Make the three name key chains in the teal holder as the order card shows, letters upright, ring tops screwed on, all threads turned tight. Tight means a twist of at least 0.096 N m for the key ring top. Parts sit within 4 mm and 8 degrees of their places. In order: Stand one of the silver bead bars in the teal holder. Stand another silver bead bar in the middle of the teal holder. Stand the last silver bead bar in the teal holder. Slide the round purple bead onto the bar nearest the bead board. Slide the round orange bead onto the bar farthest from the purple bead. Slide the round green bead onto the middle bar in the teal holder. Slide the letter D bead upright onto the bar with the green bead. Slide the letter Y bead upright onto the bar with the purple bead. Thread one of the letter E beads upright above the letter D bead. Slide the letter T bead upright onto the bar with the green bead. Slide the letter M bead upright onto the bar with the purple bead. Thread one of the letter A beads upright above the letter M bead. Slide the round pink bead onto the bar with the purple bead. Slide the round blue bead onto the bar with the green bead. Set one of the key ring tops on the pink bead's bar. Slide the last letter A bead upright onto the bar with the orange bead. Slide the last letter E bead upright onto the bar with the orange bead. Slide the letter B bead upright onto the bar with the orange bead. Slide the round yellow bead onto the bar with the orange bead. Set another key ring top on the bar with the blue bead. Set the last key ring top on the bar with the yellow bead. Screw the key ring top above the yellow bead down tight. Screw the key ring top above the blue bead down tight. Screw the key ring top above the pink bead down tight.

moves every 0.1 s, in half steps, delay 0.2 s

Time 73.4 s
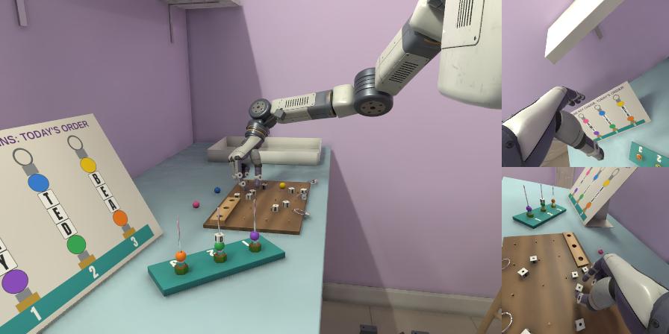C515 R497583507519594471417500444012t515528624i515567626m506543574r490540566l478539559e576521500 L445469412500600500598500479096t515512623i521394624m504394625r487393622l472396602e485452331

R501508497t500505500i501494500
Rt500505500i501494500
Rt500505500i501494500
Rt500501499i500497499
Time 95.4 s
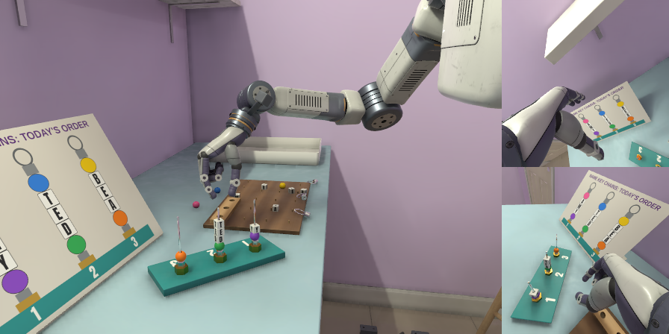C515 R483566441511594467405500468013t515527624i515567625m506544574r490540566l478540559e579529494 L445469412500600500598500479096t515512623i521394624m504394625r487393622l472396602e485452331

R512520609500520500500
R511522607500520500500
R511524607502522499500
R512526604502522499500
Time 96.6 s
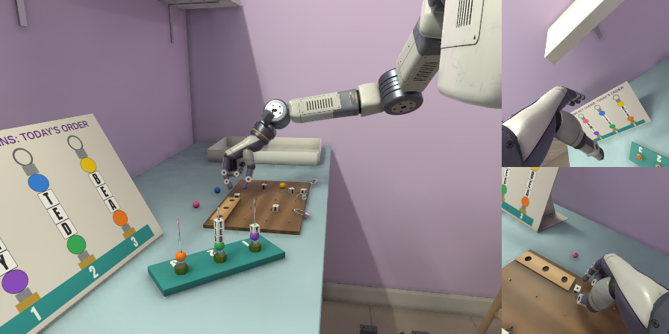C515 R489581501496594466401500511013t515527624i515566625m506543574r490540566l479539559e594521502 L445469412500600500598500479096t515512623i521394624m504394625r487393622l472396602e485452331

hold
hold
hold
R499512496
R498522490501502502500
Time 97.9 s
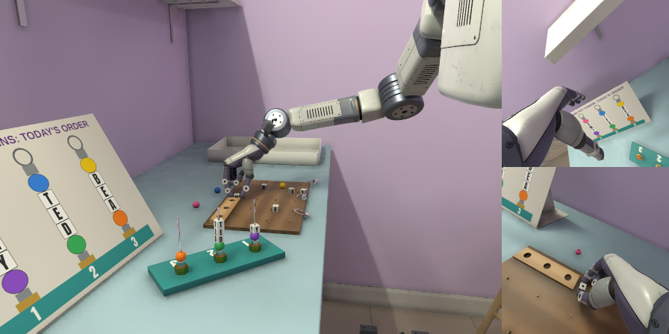C515 R488586499495594466401499512005t515532624i515561625m506543574r490540566l479539559e593524500 L445469412500600500598500479096t515512623i521394624m504394625r487393622l472396602e485452331

R501498502t500503499i500497499
R502488499t501508497i501492497m500500498r500500498l500500498
R501476497t502513495i502488495m500500497r500500497
R502466487500494500500m500500497l501500497
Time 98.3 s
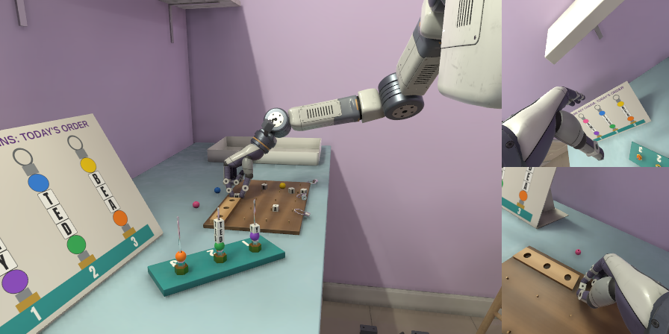C515 R488586499495594466401500512003t515533625i516559626m506543574r490540566l479539559e593524500 L445469412500600500598500479096t515512623i521394624m504394625r487393622l472396602e485452331

R504462471500488500500m500500497r500500497
R508458446500482500500m500500497r500500497l501501497
R510456426500478500500t501512497m500500497
R511458413499476498500i502488496m500500497r500500497l500500498
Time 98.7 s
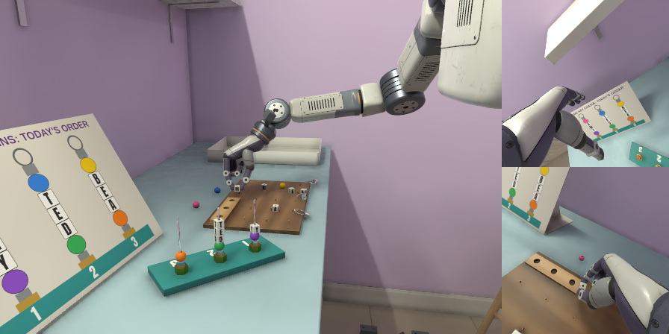C515 R489579494497594466400499507002t515535624i516559625m506544570r490540562l479539556e595521502 L445469412500600500598500479096t515512623i521394624m504394625r487393622l472396602e485452331

R512458409500478500500m500500497l500500498
R511460407498478501500t501512496m500500497r499501497l500500498
R513464406497478499500
R512466404497478499500i501488496m500500497l500501499
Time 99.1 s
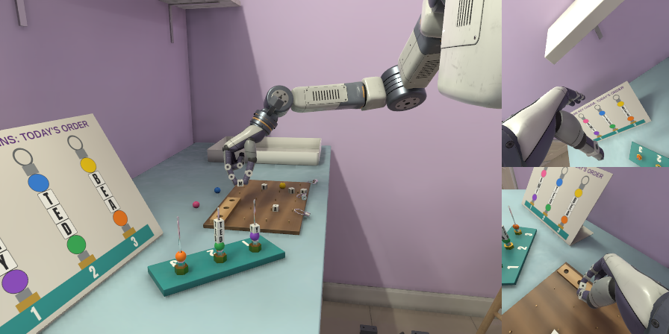C515 R492569476503594467400499490002t515535624i517559625m506544566r491540559l479540553e596519503 L445469412500600500598500479096t515512623i521394624m504394625r487393622l472396602e485452331

R512466404500478500500
R513468402500478500500m500501498r500501499l500501499
R513472402500478500500
R513474402500478500500
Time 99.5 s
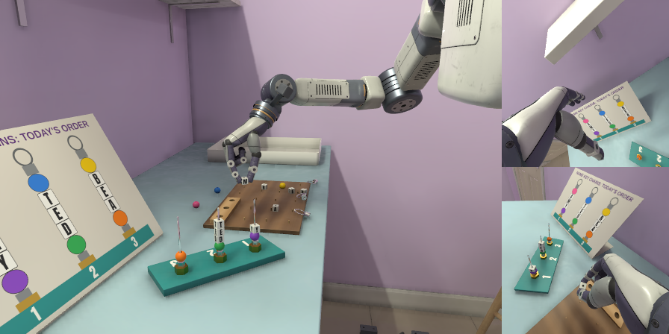C515 R495562455508594467404500474002t515535624i516559625m506544563r490541557l479541552e593520502 L445469412500600500598500479096t515512623i521394624m504394625r487393622l472396602e485452331

R511476402498478501500r500502499l500501499
R512480409498478501500
R511488419500478500500
R508498440499482498500
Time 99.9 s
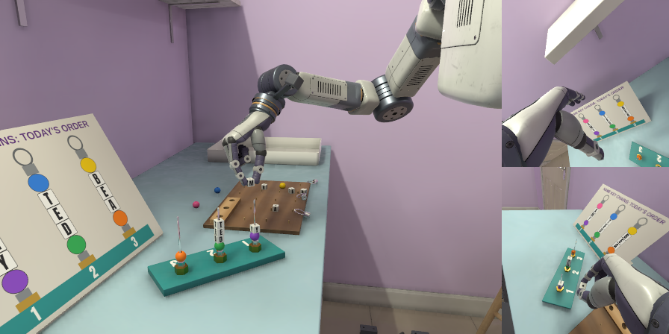C515 R498557434513594469409499458002t515535624i516559625m506545562r490543556l478542551e585525499 L445469412500600500598500479096t515512623i521394624m504394625r487393622l472396602e485452331

R505506460499488498500
R502508482500494500500
R501504496
hold
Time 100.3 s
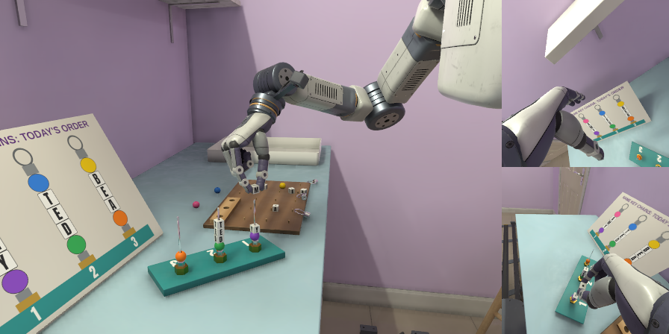C515 R499557422518594471414500448002t515535624i516559625m506545562r490543556l478542551e579529494 L445469412500600500598500479096t515512623i521394624m504394625r487393622l472396602e485452331

hold
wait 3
R500504500500498500500
R500510500497498499500
R500514500497498499500
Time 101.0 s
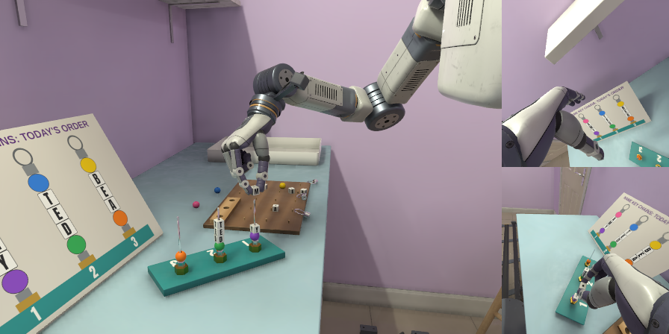C515 R499557422517594471415500448002t515535624i516559625m506545562r490543556l478542551e578529493 L445469412500600500598500479096t515512623i521394624m504394625r487393622l472396602e485452331

R498516501
R499520498
R500526500
R500536500
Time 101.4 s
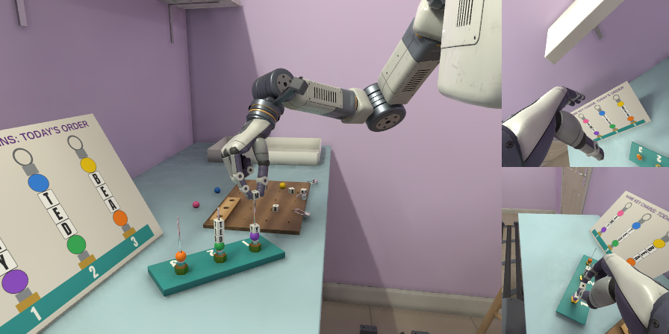C515 R499560422519594470415500447002t515535624i516559625m506545562r490543556l478542551e579530493 L445469412500600500598500479096t515512623i521394624m504394625r487393622l472396602e485452331

R500546500
R500544500
R500534500t501509498i501491497
R500520500t500503499i500497499
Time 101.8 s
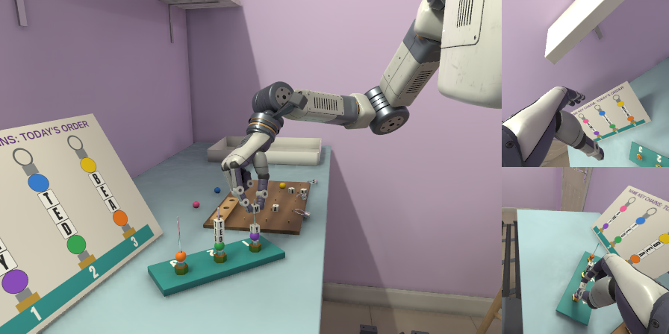C515 R499567422519594470415500447002t515535624i516559625m506545562r490543556l478542551e580532491 L445469412500600500598500479096t515512623i521394624m504394625r487393622l472396602e485452331

Rt500499500i500501500
Rt500497500i500503500
R500500500t500495500i499505500
Rt500493500i499507500m500499505r500498504l500498504
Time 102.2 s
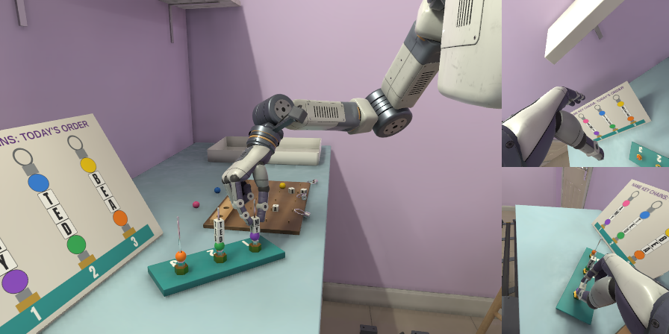C515 R499572422519594470415500447004t515534624i516560625m506545562r490543556l478542551e581533490 L445469412500600500598500479096t515512623i521394624m504394625r487393622l472396602e485452331

Rt500495500i499505500m500499504r500499503l500499503
Ri500502500m500499508r500498507l501498506
R499498503500498500500t501500500m500500505r500499504l501500503
R492488518500494500500m500501504r500500504l500500503
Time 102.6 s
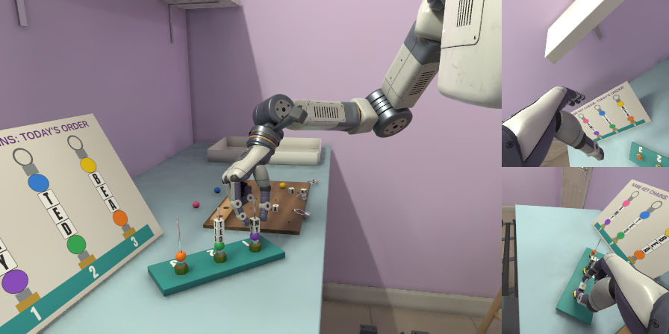C515 R499572422518594470415500447012t515528624i515566625m506544565r490542558l478541553e582533490 L445469412500600500598500479096t515512623i521394624m504394625r487393622l472396602e485452331

R485480540500490500500t500501500m500500502r500500502l500500502
R485482563500480500500m500500502r500500502
R493488579500468500500m500500502r500500502
R502496589500464500500m500500502r500500502l500500501
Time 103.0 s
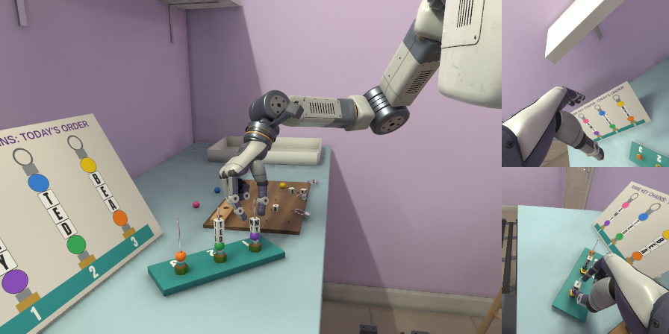C515 R498570426519594471418500443013t515527624i515567625m507544571r490541564l478540557e580531492 L445469412500600500598500479096t515512623i521394624m504394625r487393622l472396602e485452331

R512504593500464500500r500499501
R520512595500464500500
R524518591500464500500l501499501
R528522590502464499500
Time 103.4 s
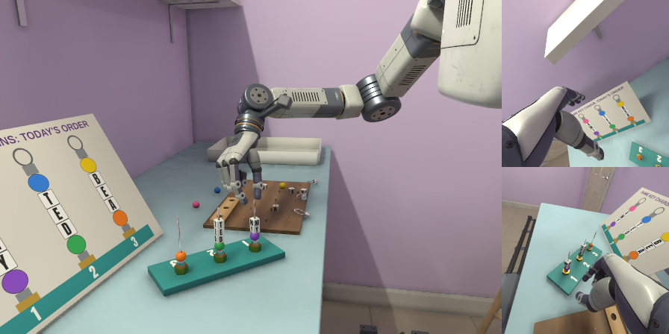C515 R498569445526594477434500425013t515528624i515567625m507543573r490541566l478540559e578524498 L445469412500600500598500479096t515512623i521394624m504394625r487393622l472396602e485452331

R529526585502464499500
R529530579500464500500
R530534566500464500500
R525534546502470499500
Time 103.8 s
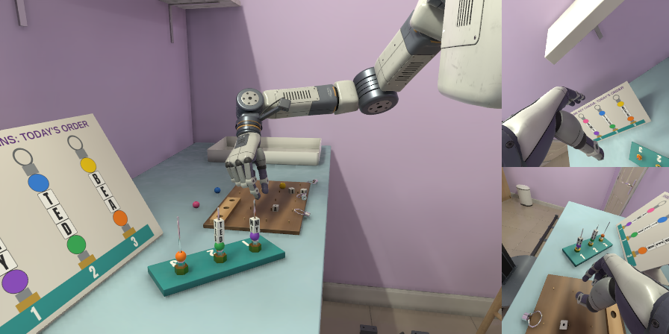C515 R504573464531594485456500410012t515528624i515567625m507543574r490540566l479539560e577520501 L445469412500600500598500479096t515512623i521394624m504394625r487393622l472396602e485452331

R518528527502480499500
R510516511500488500500
R503506503
hold
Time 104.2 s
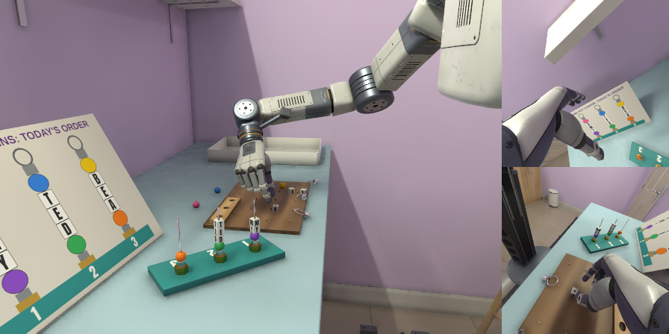C515 R510580475533594491476499403012t515528624i515567625m507543574r490540566l479539560e575520501 L445469412500600500598500479096t515512623i521394624m504394625r487393622l472396602e485452331

hold
hold
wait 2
R504512499502504499500
R510524498502506499500
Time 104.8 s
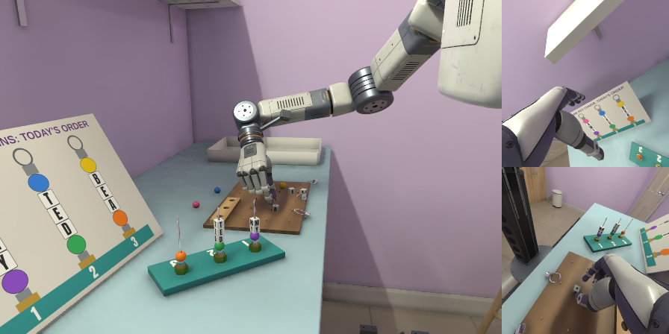C515 R510581476533594492478499402012t515528624i515567625m507543574r490540566l479539560e574520500 L445469412500600500598500479096t515512623i521394624m504394625r487393622l472396602e485452331

R510526498502506499500
R508520499t500505500i500495500
R504512499
R502508499i500495500
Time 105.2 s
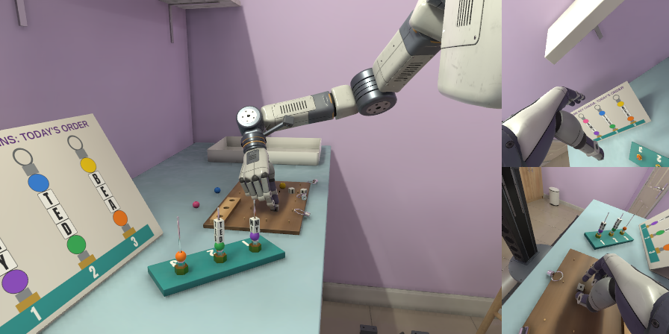C515 R512585476534594492475501403012t515528624i515567625m507543574r490540566l479539560e576521500 L445469412500600500598500479096t515512623i521394624m504394625r487393622l472396602e485452331

R502504499t500504500i501494500
Rt500504500i501495500
Rt500504500i501494500
Rt500504498i500495498
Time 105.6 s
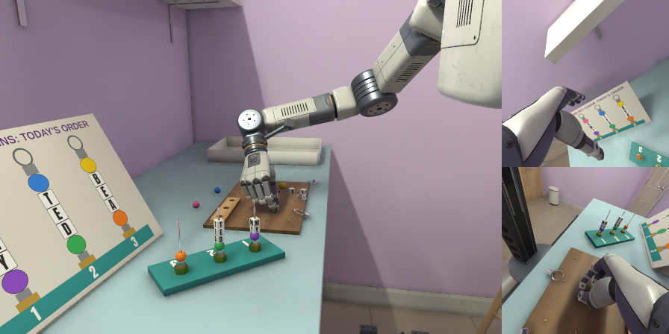C515 R512586475534594492475501403004t515533624i515561626m507543574r490540566l479539560e576522500 L445469412500600500598500479096t515512623i521394624m504394625r487393622l472396602e485452331

R500498500t501508497i501491496m500500498r500501498l500500498
R500486500t501513496i502488495m500500497r500500497
R499474498t501513496m500500497r500500497l501500497
R498464488500508500500m500500497r500500497
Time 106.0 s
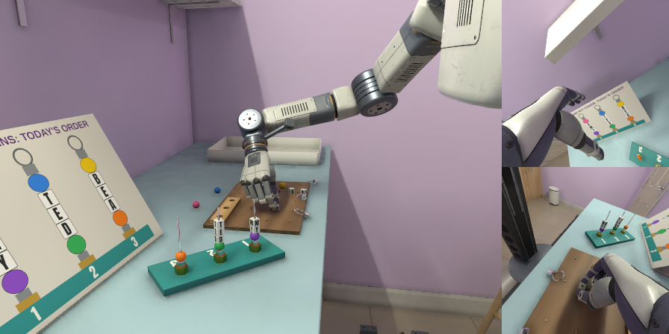C515 R512586475534594492475501403002t515534624i516558625m507544573r490540565l479539559e576522500 L445469412500600500598500479096t515512623i521394624m504394625r487393622l472396602e485452331

R492458473500518500500m500500497r500500497l501501497
R487452454500528500500m500500497r500500497
R483446434500532500500
R482446419500534500500m500500497r500500497l500500498
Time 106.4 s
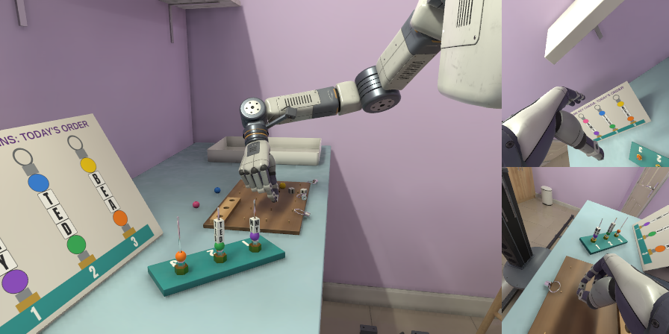C515 R511578471533594489466501406002t515534624i516558625m507544569r490540561l479540555e579520502 L445469412500600500598500479096t515512623i521394624m504394625r487393622l472396602e485452331

R479448412499534503500
R478452410498534501500
R477454408498534501500t502512496m500500497r499501498l500501498
R479458406498534501500
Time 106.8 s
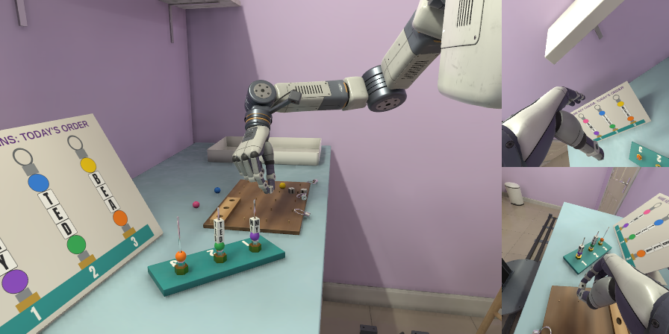C515 R507568456529594483447501415002t515534624i516558625m507544566r491540558l479540553e583519503 L445469412500600500598500479096t515512623i521394624m504394625r487393622l472396602e485452331

R479462408500536500500
R479470412500534500500m500501499r500502499l500501499
R482478421498532501500
R488494443498526501500
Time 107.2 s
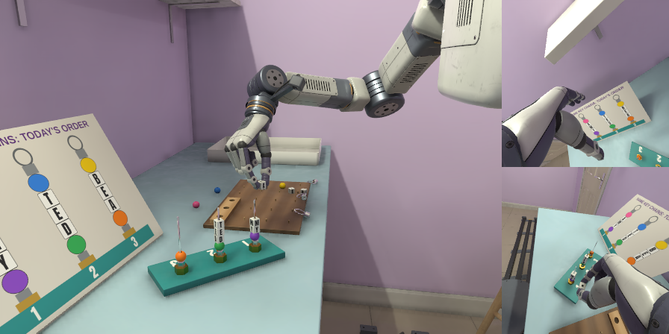C515 R502558433523594475425501434002t516534624i516558625m507544563r490541557l479541551e581522500 L445469412500600500598500479096t515512623i521394624m504394625r487393622l472396602e485452331

R493506462500520500500
R496508482
hold
R500500500
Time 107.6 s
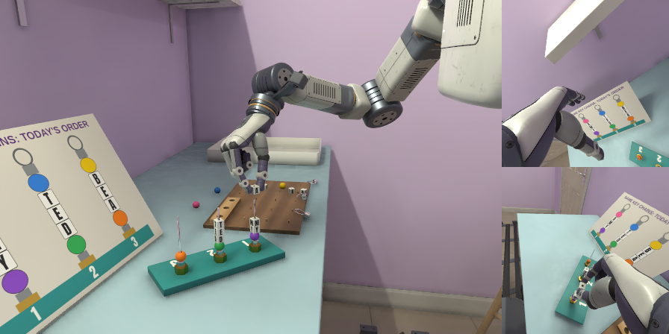C515 R499557422518594471415501448002t516534624i516558625m507545563r490543556l478542551e577528495 L445469412500600500598500479096t515512623i521394624m504394625r487393622l472396602e485452331

hold
R500500500
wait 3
R501506502498504501500
R501512504498506501500
R501516502
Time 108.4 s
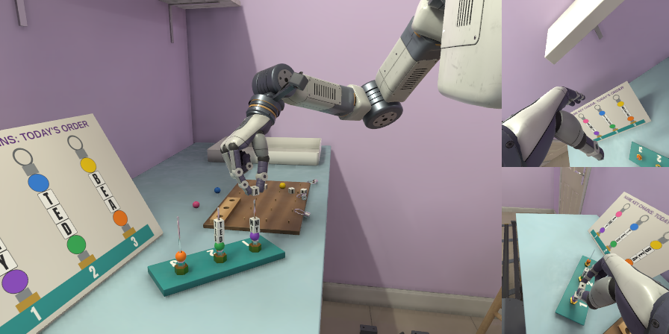C515 R499557422518594471415500448002t516534624i516558625m507545563r490543556l478542551e577528494 L445469412500600500598500479096t515512623i521394624m504394625r487393622l472396602e485452331

R501518502500502500500
R500526500
R500534500
R500536500
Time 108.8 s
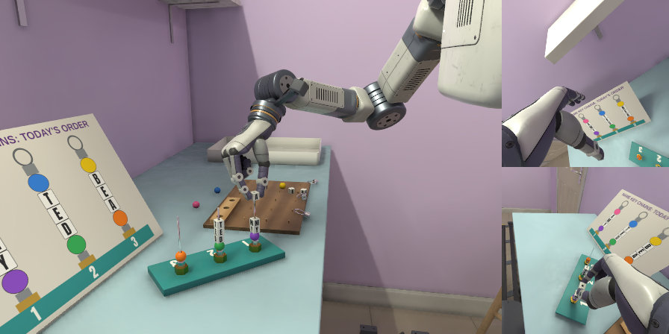C515 R499560422517594470413500451002t516534624i516558625m507545563r490543556l478542551e579529494 L445469412500600500598500479096t515512623i521394624m504394625r487393622l472396602e485452331

R500534500t500509497i501491497
R500524500t500503499i500497499
Rt500499500i500501500
R500502500t501497500i500503500
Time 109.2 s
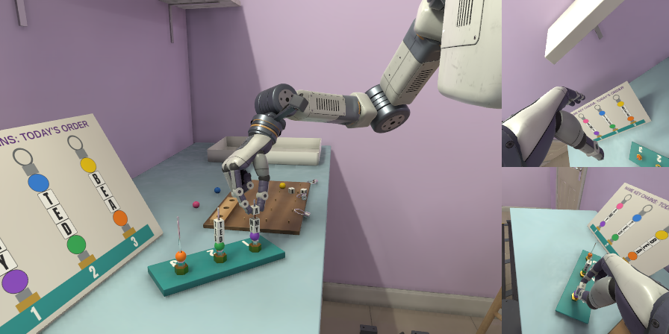C515 R499567422517594470413500451002t516534624i516558625m507545563r490543556l478542551e581531493 L445469412500600500598500479096t515512623i521394624m504394625r487393622l472396602e485452331

Rt500495500i499505500
Rt500493500i499507500m500499505r500500503l500499504
Rt499496500m500499504r500499504l500499503
R499498503t500496500i500505500m499499507r500498507l501498505
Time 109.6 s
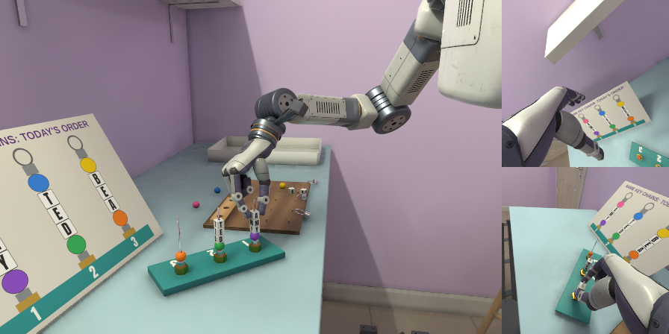C515 R499569422517594470413500451006t516532624i516561625m507545563r490543556l478542551e581531492 L445469412500600500598500479096t515512623i521394624m504394625r487393622l472396602e485452331

R492486513500504500500r500499504l500500503
R484476531500506500500m500501504r500500504l500500503
R472482557500510500500m500500502r500500502l500500502
R461494576500516500500m500500502r500500502
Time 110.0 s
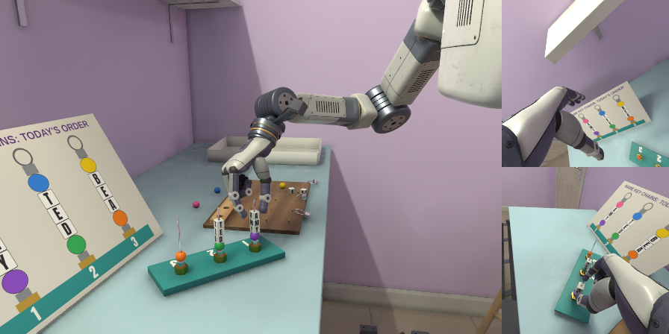C515 R498568423516594470412500452015t515526624i515569625m506543570r490541562l478540556e581530493 L445469412500600500598500479096t515512623i521394624m504394625r487393622l472396602e485452331

R455504587500518500500m500500502r500500502l500500501
R455510588500516500500m500500502l500500501
R454514591500516500500m500500502r500499501
R455516588500514500500
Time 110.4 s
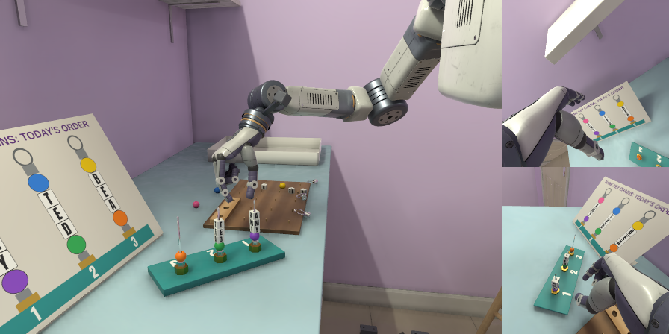C515 R491566438513594468408500461017t515525624i515569625m506544572r490541565l478540558e581527497 L445469412500600500598500479096t515512623i521394624m504394625r487393622l472396602e485452331

R454518589500514500500l501499501
R455520588500514500500
R455522587500516500500
R455524587503516501500
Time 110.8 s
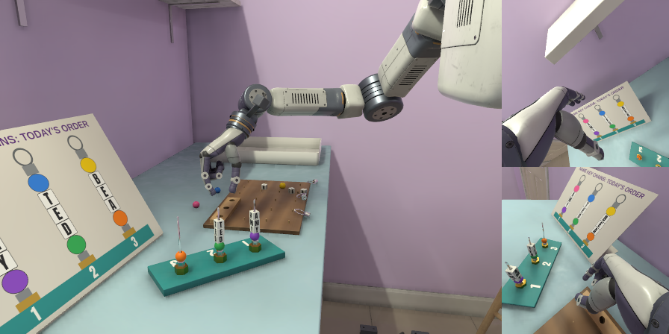C515 R481569457510594466404500471016t515525624i515569625m506543574r490540566l478540559e579524498 L445469412500600500598500479096t515512623i521394624m504394625r487393622l472396602e485452331

R457526586503516501500
R457530586502516499500
R458532579500516500500
R461534569501516502500
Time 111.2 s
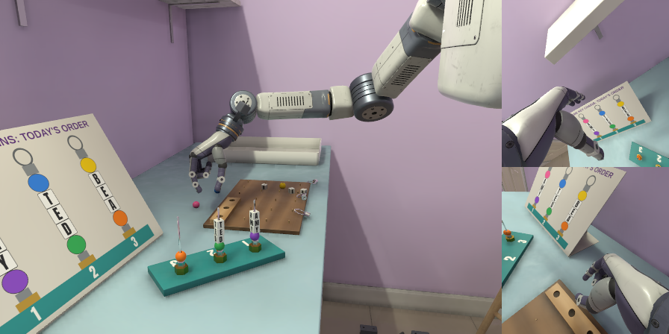C515 R472573474507594466402500481016t515525624i515569625m506543574r490540566l479539559e573524497 L445469412500600500598500479096t515512623i521394624m504394625r487393622l472396602e485452331

R473534550503512501500
R483528530502508499500
R492516513502506499500
hold
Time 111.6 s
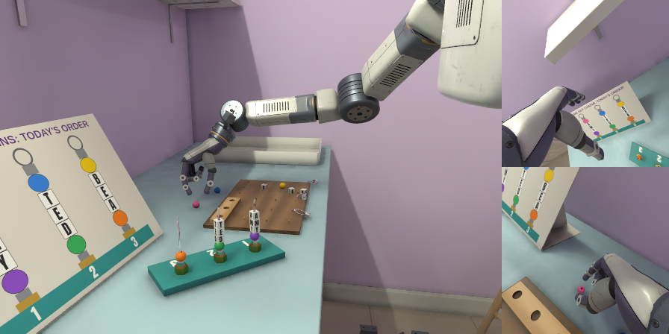C515 R463581491503594465400500493016t515525624i515569625m506543574r490540566l479539559e564524493 L445469412500600500598500479096t515512623i521394624m504394625r487393622l472396602e485452331

hold
R500500500
hold
hold
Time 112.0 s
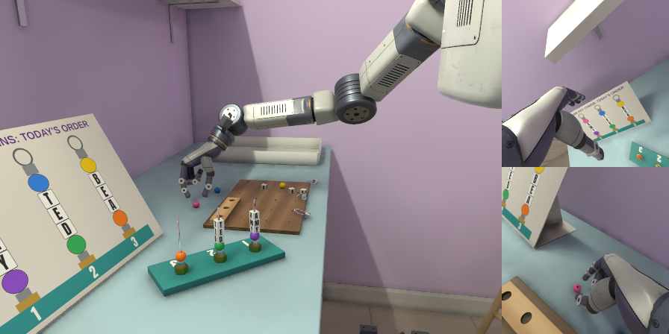C515 R462583493502594465400500495016t515525624i515569625m506543574r490540566l479539559e563525492 L445469412500600500598500479096t515512623i521394624m504394625r487393622l472396602e485452331

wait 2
R498512494
R496522489500498500500
R498524488
R499520492t500504500i500495500
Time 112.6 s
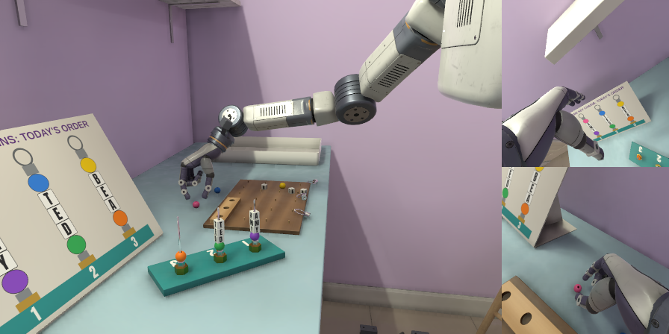C515 R462585492502594466400500495016t515525624i515569625m506543574r490540566l479539559e562525492 L445469412500600500598500479096t515512623i521394624m504394625r487393622l472396602e485452331

R501514496
R501508497i500495500
Rt499503500i500495500
Rt499503500i500495500
